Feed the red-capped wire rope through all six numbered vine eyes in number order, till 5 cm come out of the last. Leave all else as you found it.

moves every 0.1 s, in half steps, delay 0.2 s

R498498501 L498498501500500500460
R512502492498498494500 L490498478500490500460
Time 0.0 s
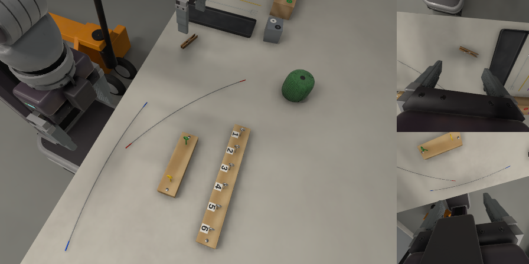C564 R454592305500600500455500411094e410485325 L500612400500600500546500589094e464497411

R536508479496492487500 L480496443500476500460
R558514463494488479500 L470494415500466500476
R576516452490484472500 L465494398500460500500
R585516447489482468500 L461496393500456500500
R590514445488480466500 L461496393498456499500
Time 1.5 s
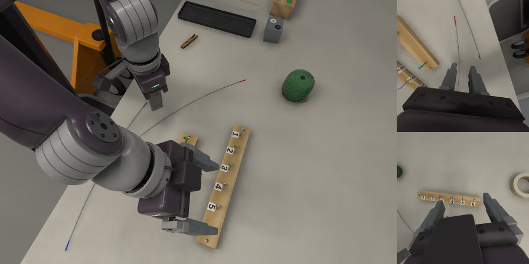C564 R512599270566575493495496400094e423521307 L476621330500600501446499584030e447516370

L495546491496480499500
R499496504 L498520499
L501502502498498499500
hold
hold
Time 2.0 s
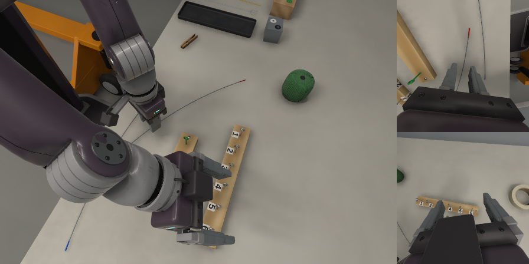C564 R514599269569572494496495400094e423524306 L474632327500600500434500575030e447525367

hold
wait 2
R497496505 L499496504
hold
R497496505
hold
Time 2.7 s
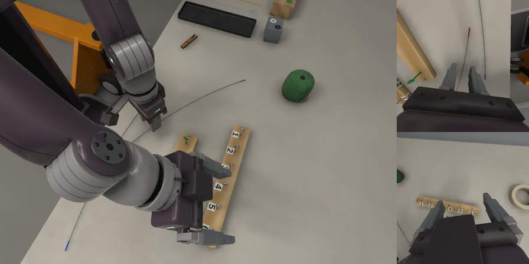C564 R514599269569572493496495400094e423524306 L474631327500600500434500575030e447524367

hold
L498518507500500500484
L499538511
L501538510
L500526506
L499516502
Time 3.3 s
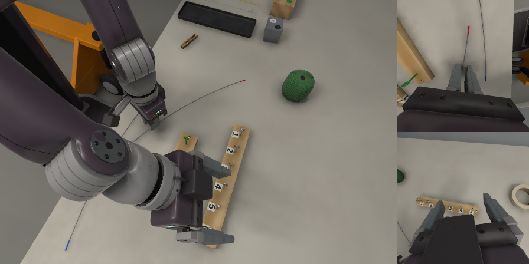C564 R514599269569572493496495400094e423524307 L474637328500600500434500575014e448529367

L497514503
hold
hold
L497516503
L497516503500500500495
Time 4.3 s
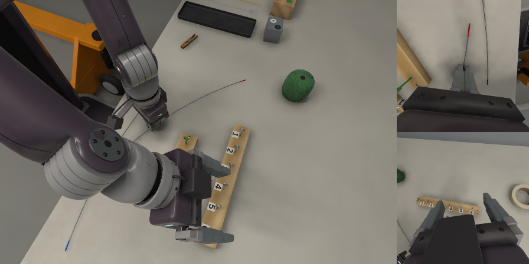C564 R514598269569572493496495400094e423524306 L474638328499600500434500575003e448531367

L500500500
hold
hold
L497500503499500498511
L495502505499500498497
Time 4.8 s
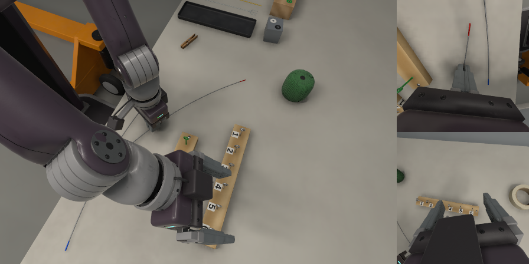C564 R514599269569572493496495400094e423524307 L475638328499600500434500576003e448530367

L500502500498498499495
L501502502500500500497
L499502502500500500497
hold
R499498502 L499502502499500498497
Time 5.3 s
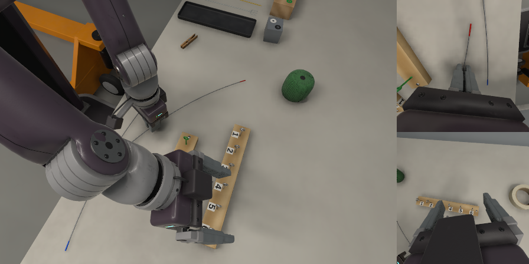C564 R514599269569572494496495400094e423524307 L474638328500600500434500576001e448530367

hold
L501502502500500500500
L501498502
L501474502499498498500
L501442502496496495500
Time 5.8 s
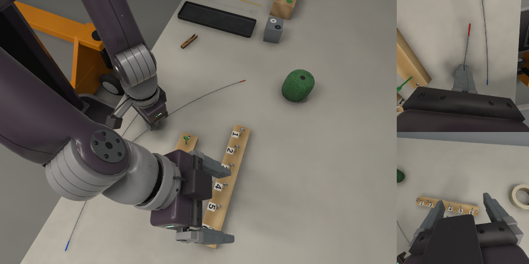C564 R514599269569572494496495400094e423524306 L474638328500600499434500575000e448530367

L502410501493490490500
L504400501490486486500
L502430501493488490500
L502472501
hold
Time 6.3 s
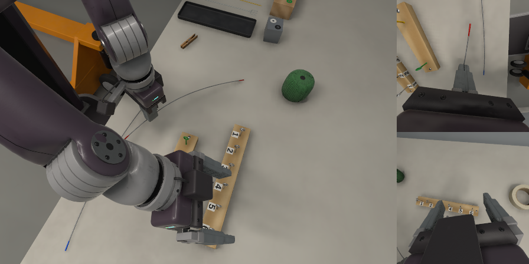C564 R514599269569572494496495400094e423524307 L475621328508599494429510570000e444512371

hold
L499498502
L499488504499500498500
L508452506495492491500
L522412510489484484500
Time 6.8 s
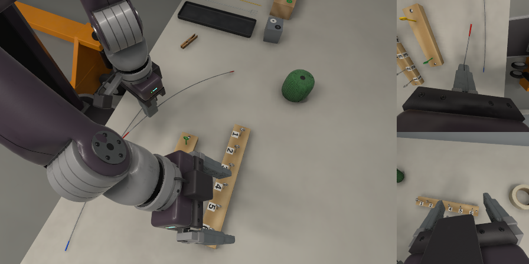C564 R514599269569572494496495400094e423524307 L476619328509599494428511569000e444511371

L539396520486482481500
L554402528488482480500
L571420538488480480500
L585438544488480480500
L597460549488480480500
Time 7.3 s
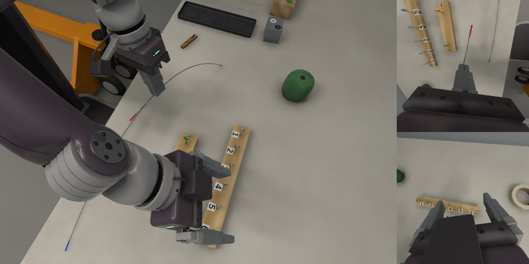C564 R514598269569572494496495400094e423524306 L485598332524596487423528557000e442494382

L602480552488480480500
L604500552488480480500
L603516548488480479500
L599536542488480479500
L593550536488482480500
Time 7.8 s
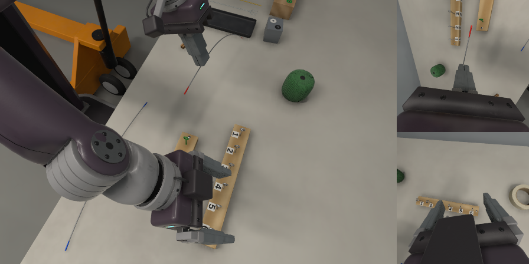C564 R514599269569572493496495400094e423524306 L511593345543589483420546538000e450496390

L584568526491488484500
L572580513495492489500
L557588496
L546590481
L531578470
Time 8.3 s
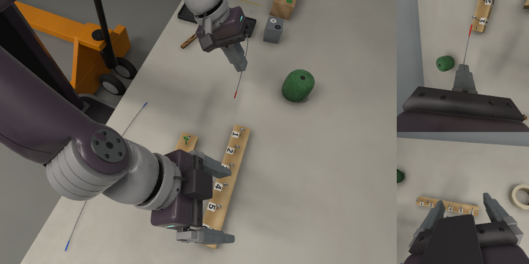C564 R514599269569572493496494400094e423524307 L534609351555581482422558525000e460519391

L518558468
L508538471
L504522476
L502510487
L499502496
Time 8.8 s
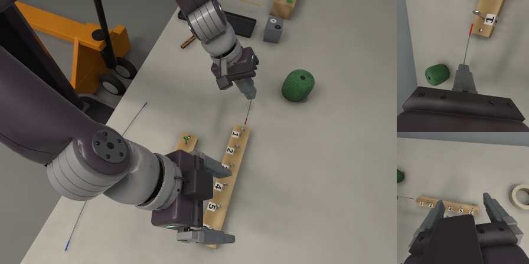C564 R514599269569572493496494400094e423524307 L540626343556581482423558525000e465536385

hold
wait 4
L496498501
hold
hold
L497498503
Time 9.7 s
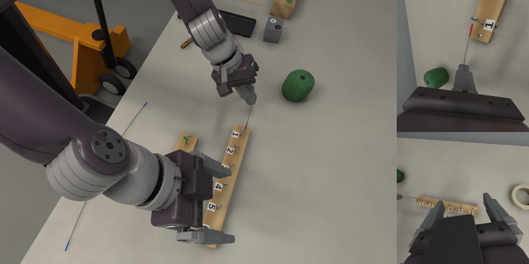C564 R514599269569572493496495400094e423524307 L540627342556581482423559525000e464537385

hold
L497496503
L492492502
L490492503
L488492503
L489492499
L489496491
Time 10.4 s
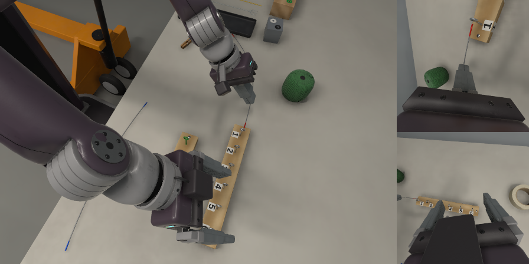C564 R514599269569572493496495400094e423524307 L539625342556581482423559525000e463536385

L493498481498502501500
L493500475496508501500
L494502471494510502500
Re502502499 L495502468492510502500e503518495
L494504471494510502500
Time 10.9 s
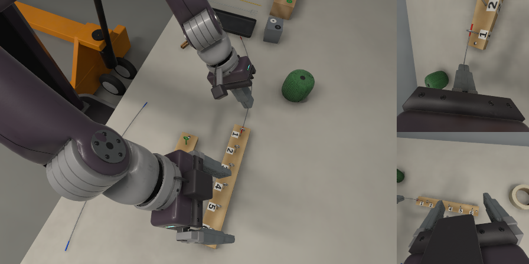C564 R514599269569572493496495400094e423524307 L538625336555581478424559527000e463536383

L490502472496508501500
L487498470
L487498470
L487498475
L489496476
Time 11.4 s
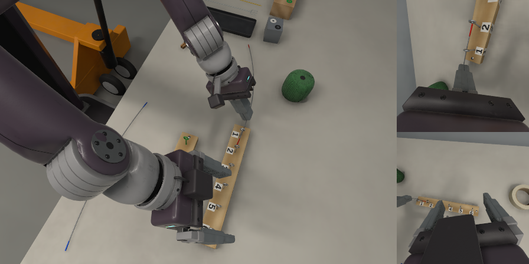C564 R514599269569572493496495400094e423524307 L535626327552581473424558529000e462540381

L491498484
hold
hold
hold
L498500501498500501526
hold
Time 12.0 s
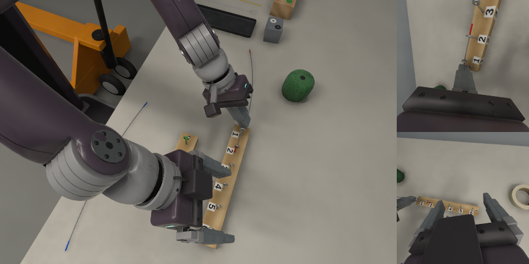C564 R514599269569572493496495400094e423524307 L534626324552581472424559529000e461541379

hold
hold
L496494516498498501500
L496490537495496504500
L499492556492494509500
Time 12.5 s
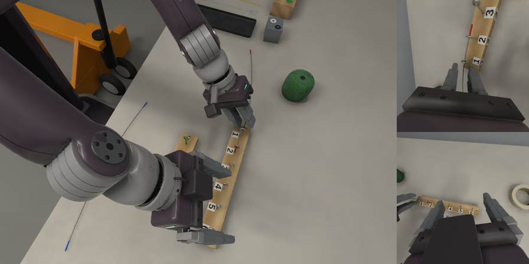C564 R514599269569572493496495400094e423524306 L534626325552581472424559528026e461540379

L505502569489494513500
L512510571489494512500
L513512561492494509500
L511512547493494506500
L509510539493496506500
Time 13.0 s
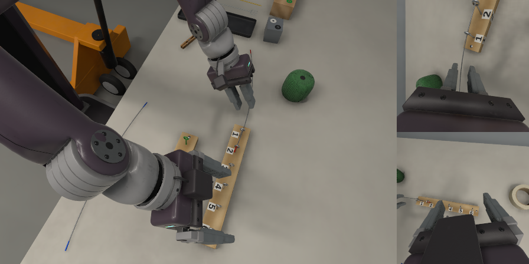C564 R514599269569572493496495400094e423524306 L537628341546583468417553518026e469531387

L508510541494498508500e506522536
L510512549492496509500
L511512547492494509500
L508506529
L501500510498500501500
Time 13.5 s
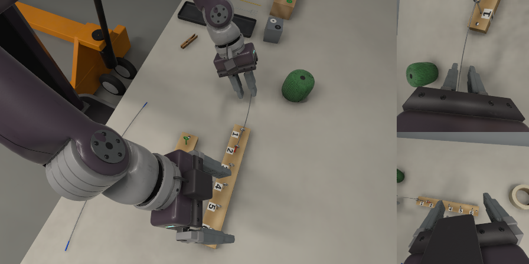C564 R514599269569572493496495400094e423524306 L540631351542583464413549512026e469537396

hold
L496498501
hold
L500500500500500500491
L507506496498500501500
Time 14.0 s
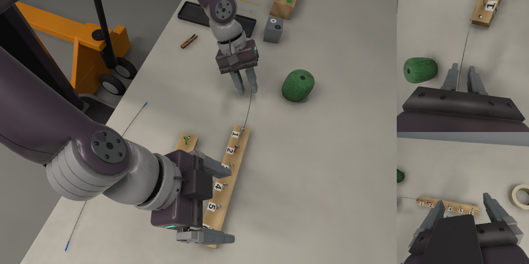C564 R514599269569572493496495400094e423524306 L540631352542583463413549512026e469538397

L511512495
L511516495496500501500
L509516493
L503508495498500501500
hold
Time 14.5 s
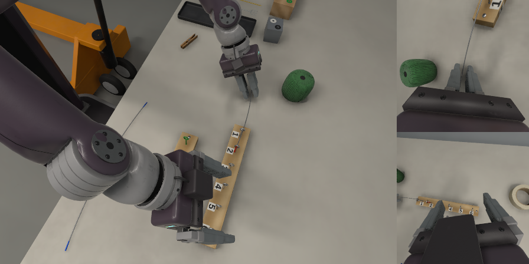C564 R514599269569572493496495400094e423524306 L543635350541583462413548511017e471543397

L498500501
L499498502500500500483
hold
hold
L496498501
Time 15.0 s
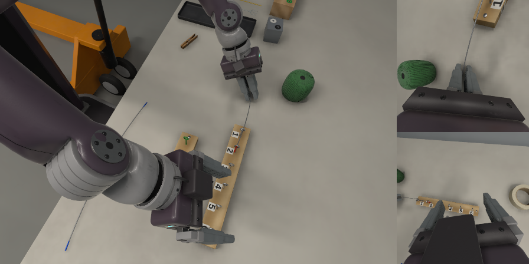C564 R514599269569572493496495400094e423524306 L543635350541583462413548511000e472544397

hold
Re502502499 Le493516504
Re502500499 Le488526508
Re504500499 Le486528508
hold
L499498502501500498500
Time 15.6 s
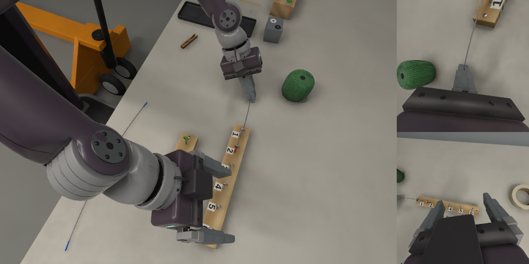C564 R514599269569572493496494400094e423523306 L543635350541583462413548511000e469547398

L496490507510494493500e489494491
Re500510500 L490480509521490488500e487466475
L488470503527494484500e483464469
L489472499527498484500e474488474
L498470501531500483500e473506479
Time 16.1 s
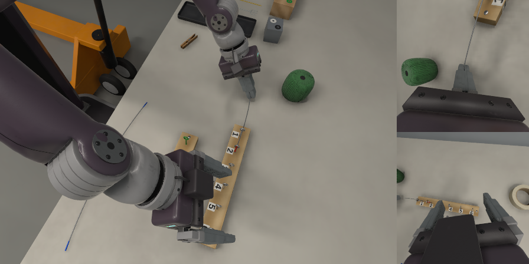C564 R514599269569572494496495400094e423524307 L542632351548584474416552514000e466542394

Re502504499 L502470499532504482500e475514478
Re502500499 L505468495533510484500e481514476
L505468488534516486500
L506472484532520489500
L507474479527520492500
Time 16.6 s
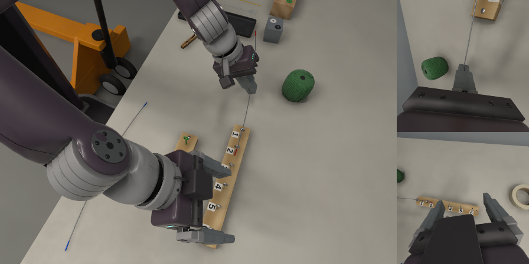C564 R514599269569572493496495400094e423524307 L542626350558581492424557531000e460544389

L504482484518516497500
L500490494508508498500
hold
hold
L499498502
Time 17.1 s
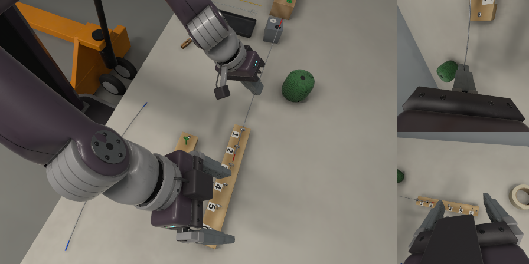C564 R514599269569572493496495400094e423524306 L544622346562579498433554550000e460544386

hold
hold
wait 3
L494500493
L491502484
L489502476
